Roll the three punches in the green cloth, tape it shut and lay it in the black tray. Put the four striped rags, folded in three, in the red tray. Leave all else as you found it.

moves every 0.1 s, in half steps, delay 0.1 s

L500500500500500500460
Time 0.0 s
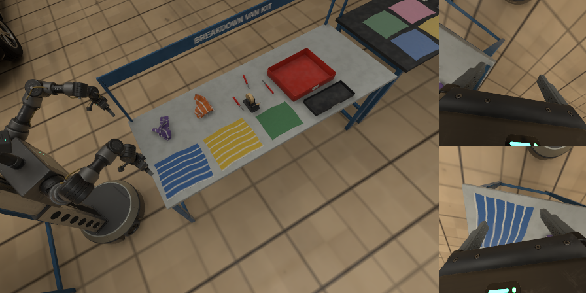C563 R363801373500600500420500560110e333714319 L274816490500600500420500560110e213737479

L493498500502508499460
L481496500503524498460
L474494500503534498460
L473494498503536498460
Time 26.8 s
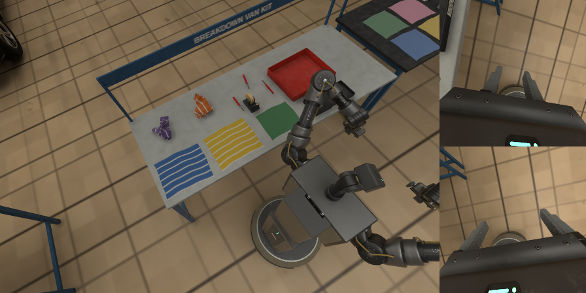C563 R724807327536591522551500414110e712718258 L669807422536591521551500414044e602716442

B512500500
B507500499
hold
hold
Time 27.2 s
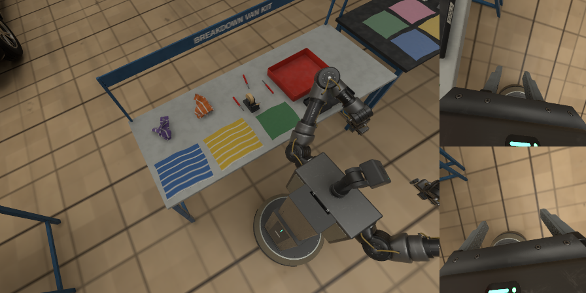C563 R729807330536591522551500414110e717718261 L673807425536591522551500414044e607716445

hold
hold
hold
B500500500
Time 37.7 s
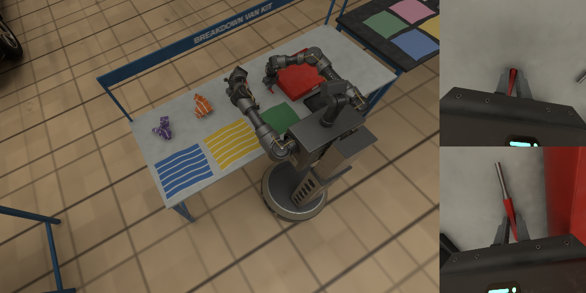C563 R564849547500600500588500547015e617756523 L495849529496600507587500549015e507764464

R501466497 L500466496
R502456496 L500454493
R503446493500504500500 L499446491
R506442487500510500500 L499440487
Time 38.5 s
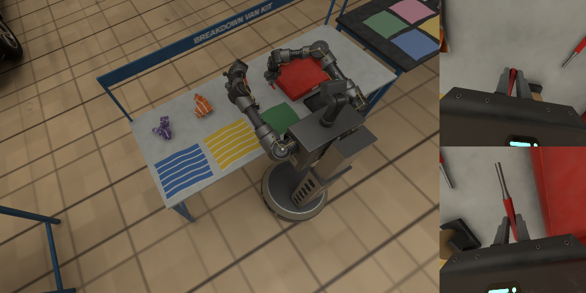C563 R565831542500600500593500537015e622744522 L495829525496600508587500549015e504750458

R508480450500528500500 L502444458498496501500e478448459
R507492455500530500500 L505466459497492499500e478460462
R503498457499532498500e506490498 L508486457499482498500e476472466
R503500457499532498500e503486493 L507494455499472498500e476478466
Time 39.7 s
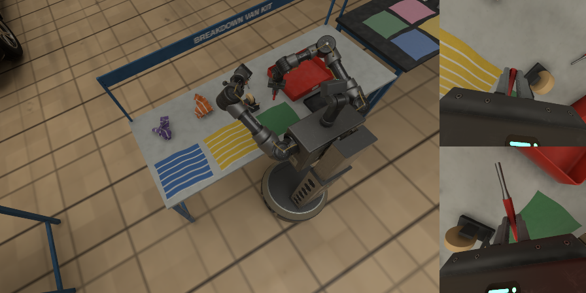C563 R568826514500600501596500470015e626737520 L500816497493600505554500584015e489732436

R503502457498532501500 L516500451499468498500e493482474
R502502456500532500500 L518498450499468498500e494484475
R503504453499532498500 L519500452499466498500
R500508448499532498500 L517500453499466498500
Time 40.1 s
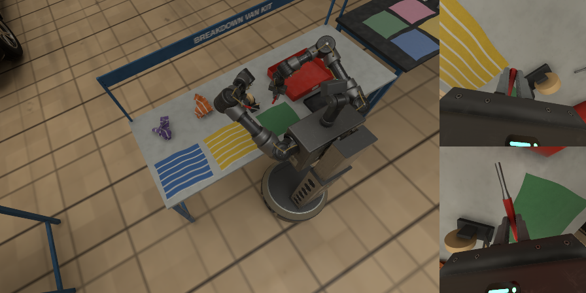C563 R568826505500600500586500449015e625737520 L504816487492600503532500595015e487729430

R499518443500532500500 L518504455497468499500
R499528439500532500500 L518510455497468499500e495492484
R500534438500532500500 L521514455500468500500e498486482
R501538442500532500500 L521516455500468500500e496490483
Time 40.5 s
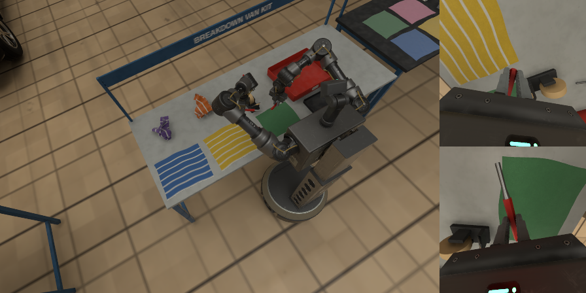C563 R568830493500600500571500430015e620741519 L507818477491600500508501600015e485728426

R499540451500532500500 L520518454499466498500e492502488
R499538462498530501500 L520522454499466498500e487508491
R500534478498524501500 L520524454499466498500
R501532490500514500500 L523526454499468498500
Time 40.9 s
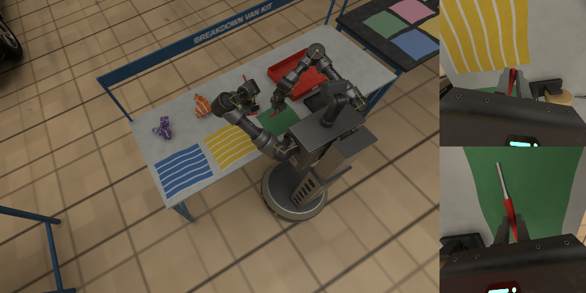C563 R568838482500600500554500416015e613747518 L512822468491600498484500599015e483728424

R501528497500506500500 L526526455500468500500
R500526500500502500500 L524528456500468500500
R501520502 L519522464499474498500
R500514500 L514516474499482498500
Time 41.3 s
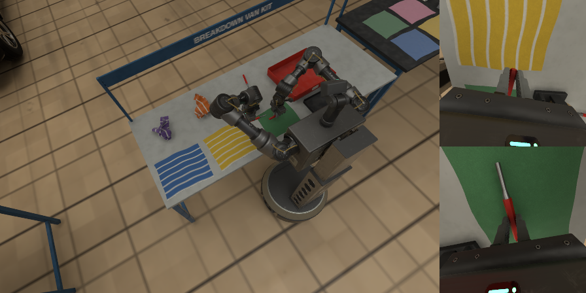C563 R568845481500600500548500412015e611753518 L517828458492600497461500592015e481731424

L507508486499490498500
hold
hold
hold
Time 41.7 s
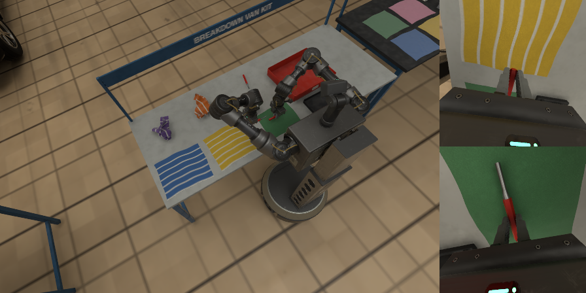C563 R568847481500600500548500412015e611754518 L518830455493600495453501588015e481732424

R500500500
R500502500
R502504499
R502504499
R500504500
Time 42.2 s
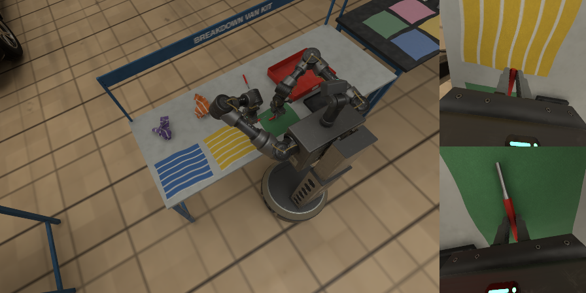C563 R568847481500600500548500412015e611755518 L518830455493600495453501588015e481732424

R500502500
R500502500502502499500
R502504499
R500504500
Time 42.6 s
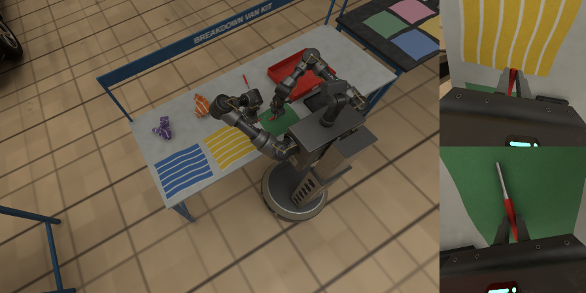C563 R568848481500600500547500412015e610755518 L518830455493600495453501588015e481732424

R500504500
hold
R502500499
hold
hold
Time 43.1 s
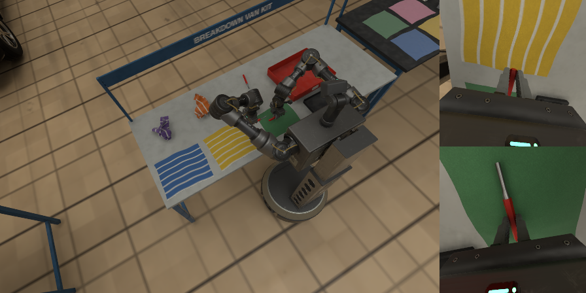C563 R568849481500600500547500412015e610756518 L518830455493600495453501588015e481732424

hold
R500500500500500500511
hold
hold
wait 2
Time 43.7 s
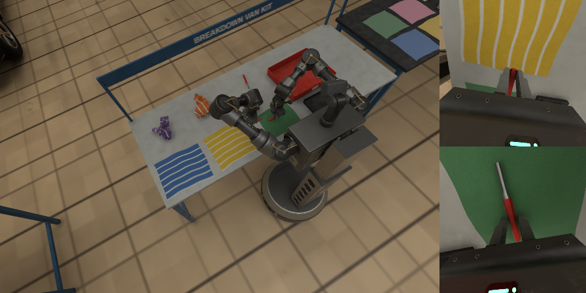C563 R568849481500600500547500412026e610756518 L518830455493600495453501588015e481732424

hold
R500492500
R500482500 L503500501503500501500
R502470499
R502464499 L504498500
R503462501e511464495 L504498500
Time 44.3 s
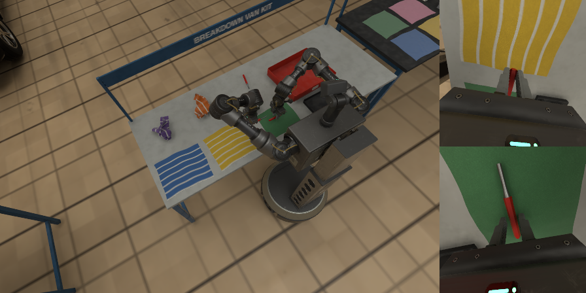C563 R568846481500600500547500412026e611754518 L518830455492600496453500588015e481732425

R505464504e513454491 L507498500500498500500
R517466508e523448495 L513498501
R532468513e535456506 L519500504
R547470517e550468518 L537504509
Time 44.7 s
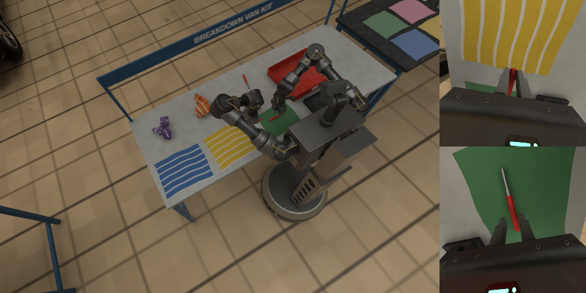C563 R570838482500600501547500412026e614745517 L520830455492600496452500588015e482732426

R557472523e558476524 L553506516
R565472527e567476526 L565508520
R568472528 L570508524502500499500
R566476524 L569510522e558498557
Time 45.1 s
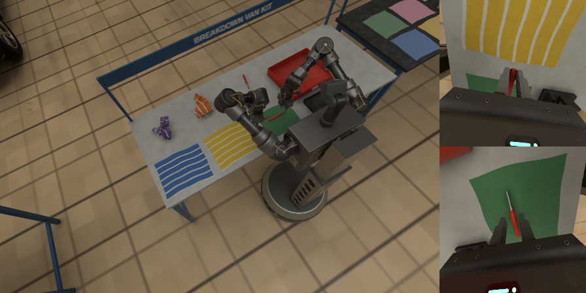C563 R581832487500600500547500412026e625739521 L530831458492600496452500588015e489732435

R559478521 L566512524
R557480518 L562514526
R557480518 L563514528
R557480518 L561516528
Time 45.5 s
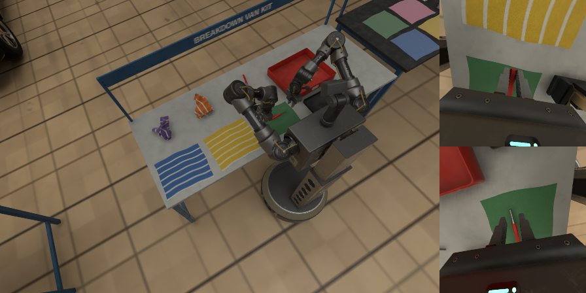C563 R594827491500600500547500412026e639735525 L543834463492600496452499588015e500732447

R556480516 L554518525
R556482514 L540520517
R556484514 L524520511
R559484514e571488499 L512522507
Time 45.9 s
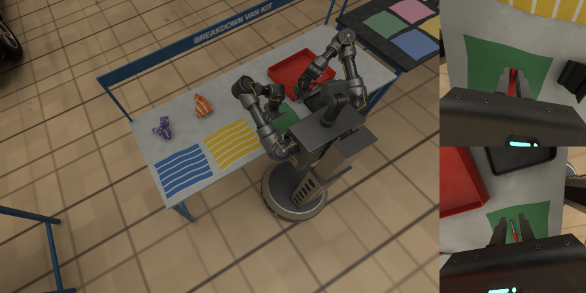C563 R606823495500600500547500412026e653733527 L555838469492600496452499588015e510736456

R558486513e570488498 L505524504
R547490510e557490496 L502522503
R536492508500500500500e543476486 L501516502
R519496504e524474485 L498508501
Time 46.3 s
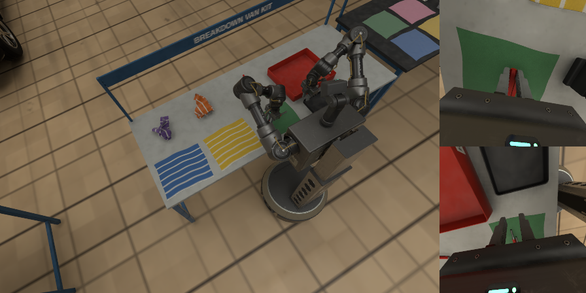C563 R617821498500600500547500412026e667731527 L556843470492600496452499588015e512740459

Re508486490
hold
hold
hold
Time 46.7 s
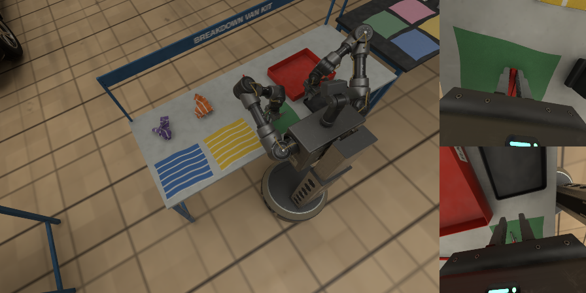C563 R620820498500600500547500412026e671728525 L556844470492600497452499588015e512741459

L502502499
L500506500
L499508498
L499506498
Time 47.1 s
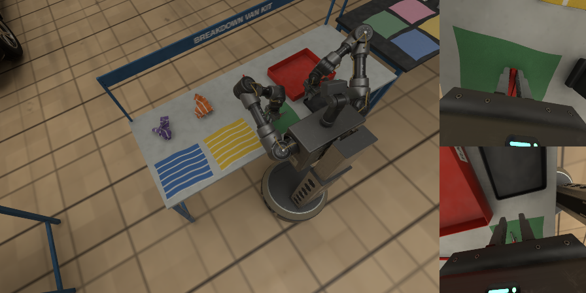C563 R620820498500600500547500412026e671728525 L556845470492600497452499588015e512742460

L501506497
L502506499500502500500
L500508500e504498502
L500508500e504500502
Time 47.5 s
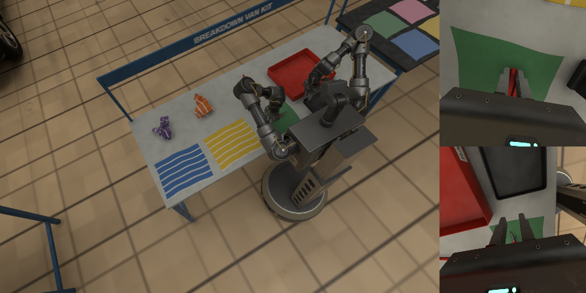C563 R620820499500600500547500412026e671728525 L556847470492600496452499588015e512743460

L500506500
L500506500499500498500
L500506500
L499504498
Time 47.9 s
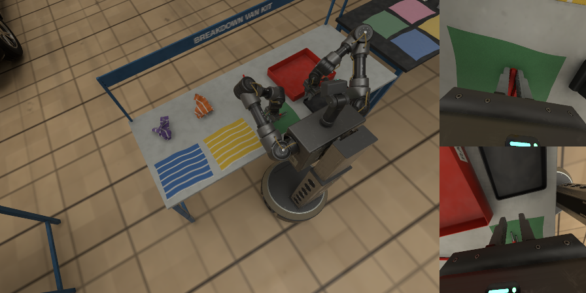C563 R620820499500600500547500412026e671728525 L556848470492600496453500588015e512744461

hold
hold
hold
L500500500500500500510
hold
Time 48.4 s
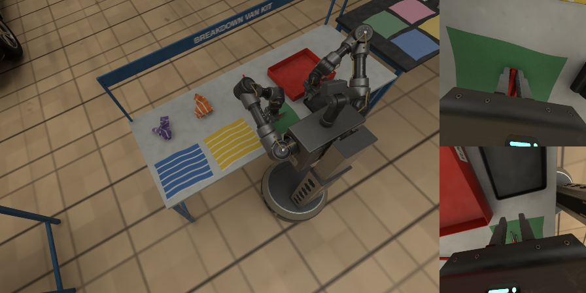C563 R620820499500600500547500412026e671728525 L556849470493600496453500588015e512744461

hold
hold
hold
hold
L500492500500500500507
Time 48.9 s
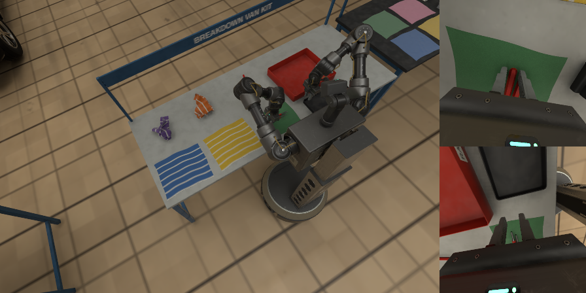C563 R620820499500600500547500412026e671728525 L556849470493600496453500588025e512744461

L500480500
L500468500
L500458500
L501448502500504500500
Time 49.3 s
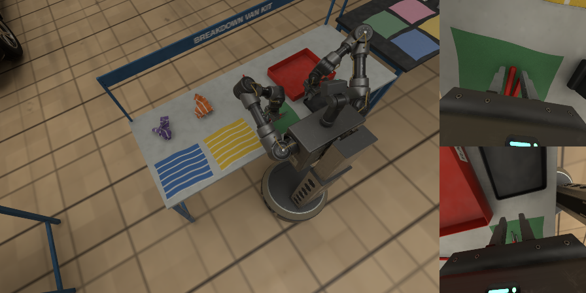C563 R620820499500600500547500412026e671728525 L556845470493600496453500588032e512742460

L502442506498510501500
L505432518498518501500
L503426531500522500500e515442471
L503426541500524500500
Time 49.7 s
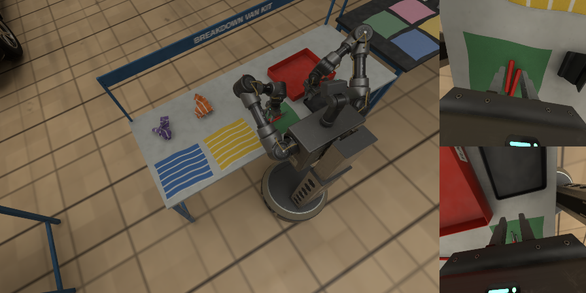C563 R620820498500600500547500412026e671728525 L556833472492600496459500591032e512732455

L501434547500524500500
L499450546501526502500
L495468544502528503500
L489480543500532504500
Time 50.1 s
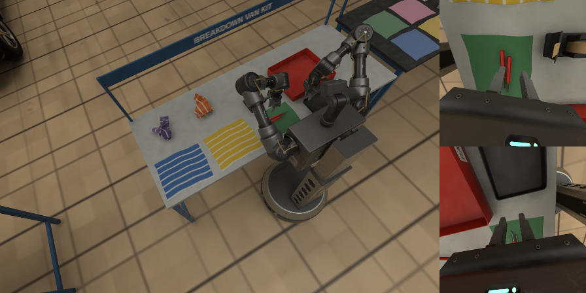C563 R620820498500600500547500412026e670728525 L556819481491600498476500597032e516723450

L488484544502532506500
L485484543503532508500
L484486546503532508500
L483488547502532506500
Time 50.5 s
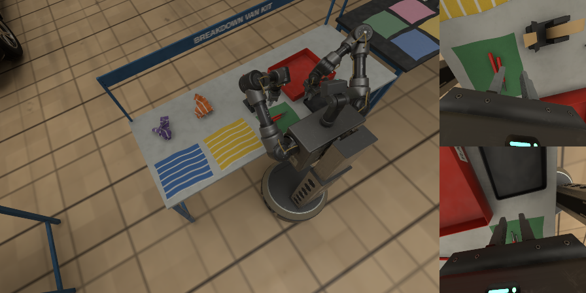C563 R620820499500600500547500412026e670727525 L554815490487599501499499600032e521721451

L481488548502532506500
L479490549503532505500e522492500
L479490549504532507500e520492501
L479490549503532508500e518498505
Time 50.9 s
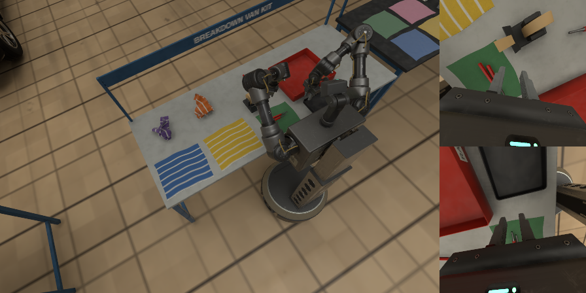C563 R620820499500600500547500412026e670728525 L550813500484599505523498597032e525719451

L479492552503534508500e517502508
L480496553502534506500e516504506
L480496553503532505500
L477496553503532505500
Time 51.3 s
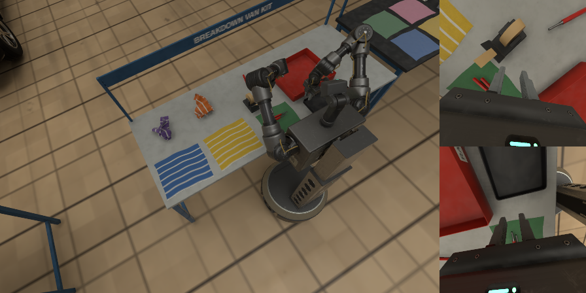C563 R620820499500600500547500412026e670728525 L546812511481598511546499589032e529720453

L475496554504532507500
L476500556504530507500
L477502557507526507500
L476508558509524506500e493528519
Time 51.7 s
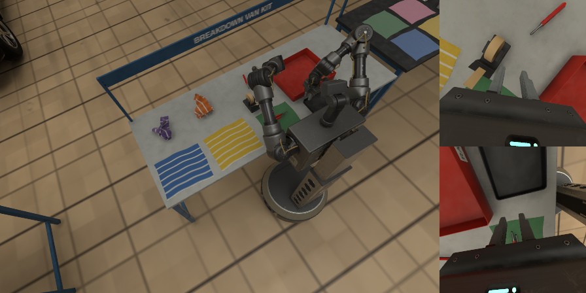C563 R620820498500600500547500412026e671728525 L541811522480596517565500576032e531722455

L477512560510524505500e487532520
L475518561510522505500e484540522
L474522562512522507500e486544523
L475528564512522507500e482552524
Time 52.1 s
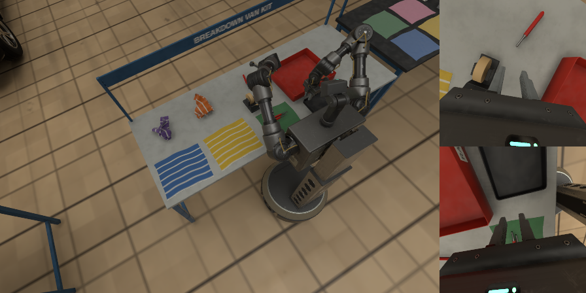C563 R620820498500600500547500412026e670727525 L535813535480594527577498564032e530728460

L475530564512522507500e484552522
L473536565510522505500e485558524
L471540566510524505500e489562524
L472542568512524507500e491566523
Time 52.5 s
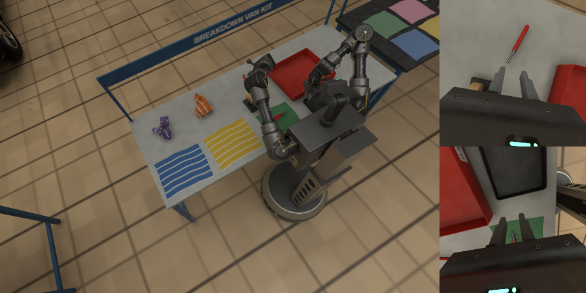C563 R620820499500600500547500412026e670727525 L530820548481591536586498551032e527740465

L473544569512522507500e494578523
L473546569510522505500e505580526
L470548567510522505500e512580523
L475538557510518505500e516568518
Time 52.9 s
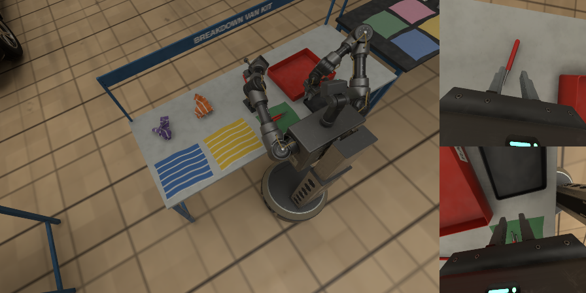C563 R620820498500600500547500412026e671728525 L524829563484588545594499535032e527756470

L484530541508512505500e519558514
L492516522506506501500
L498506508
hold
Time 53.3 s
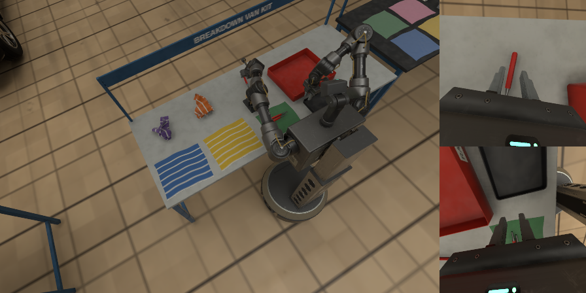C563 R620820499500600500547500412026e671727525 L520836571486585551597500526032e530767473

hold
L500516504500500500500
L500532507
L499546510
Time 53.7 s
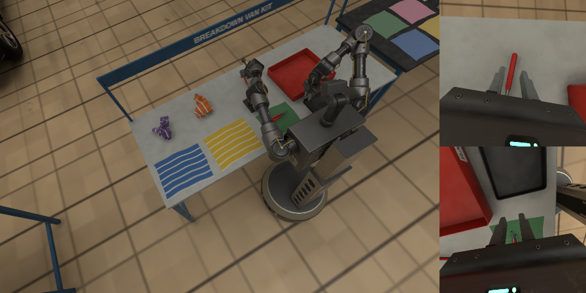C563 R620820498500600500547500412026e670728525 L519837572486585552597500526032e531768474

L498546511500498500500
L500536507
L500520504500500500500
L499512503
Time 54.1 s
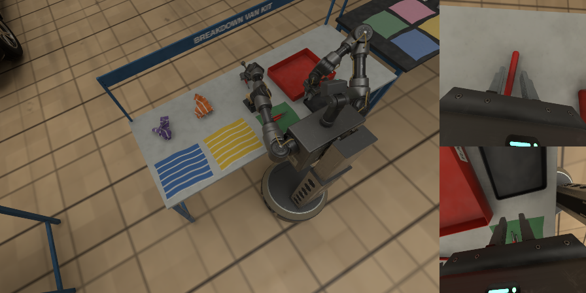C563 R620820499500600500547500412026e671728525 L519846574486585551596500526032e537779475

L501512502
L498506501
hold
hold
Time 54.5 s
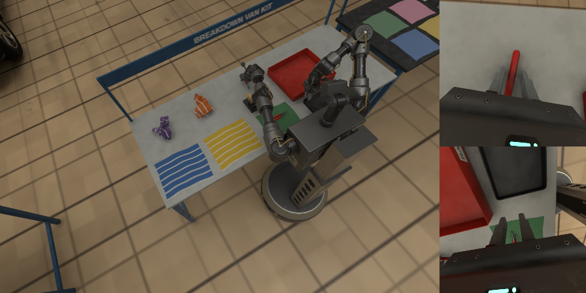C563 R620820499500600500547500412026e671728525 L519848574486585551597500526032e539782476

L500500500
hold
hold
L500500500500500500468
hold
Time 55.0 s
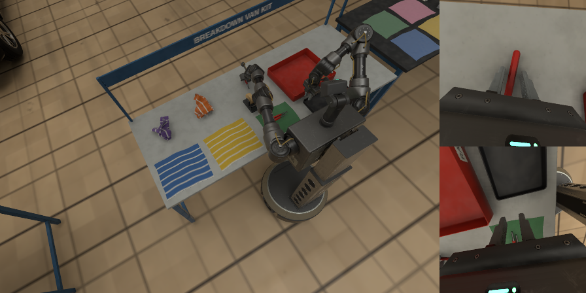C563 R620820499500600500547500412026e671728525 L519848574486585551597500526032e540782476

hold
hold
hold
hold
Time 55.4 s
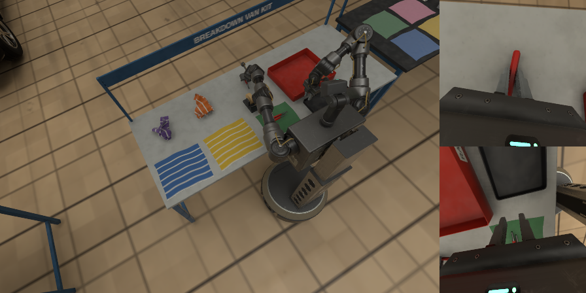C563 R620820499500600500547500412026e671728525 L519848574486585551597500526015e540782476

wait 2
L499494498
L500486496
L501472490
L503460486
L505450482
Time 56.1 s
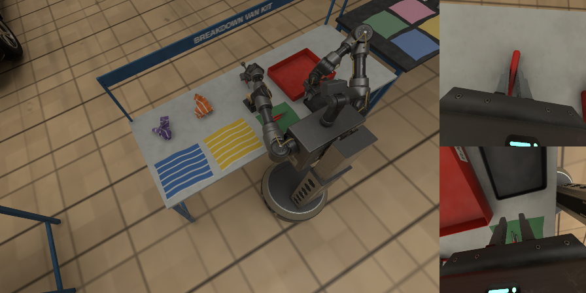C563 R620820499500600500547500412026e671728525 L519846574486585551596500526015e536778475

L508448478
L510440472
L512434464
L515430457
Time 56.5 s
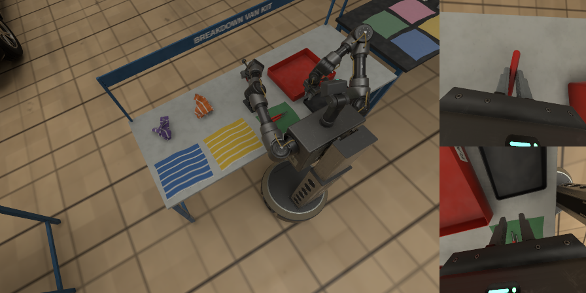C563 R620820499500600500547500412026e671728525 L521835569486585551597500526015e526765472

L519432452
L522442450500504500500
L525456450498510501500
L527466447497520499500
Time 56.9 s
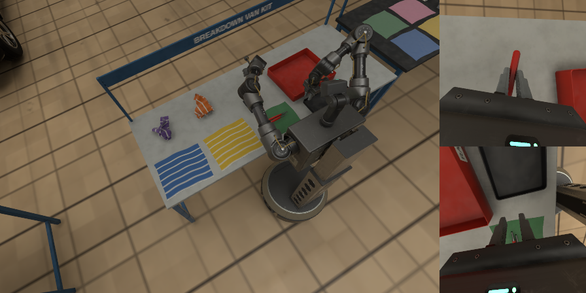C563 R620820499500600500547500412026e671728525 L525821560486584552597500525015e517751466

L533472443499528498500
L536476438499532498500
L540478436499534498500
L542480432499534498500e460470459
